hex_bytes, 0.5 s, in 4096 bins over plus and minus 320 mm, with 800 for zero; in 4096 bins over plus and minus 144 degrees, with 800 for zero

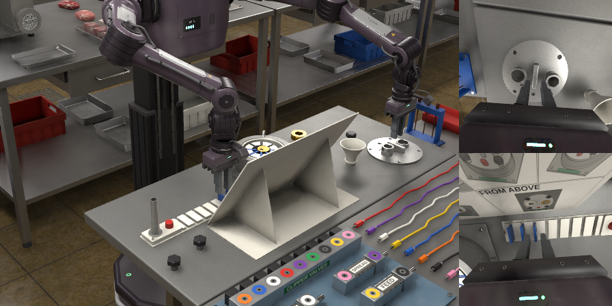R -6 951 1517, 0 100 0, -74 0 -67, 21. L 554 943 1845, 0 100 0, -73 0 -69, 21. Base. Camera 1013, 1 49 87, 100 -1 0

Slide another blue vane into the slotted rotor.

7FE7FD886800800800FFF800800800800800800CE5800800800
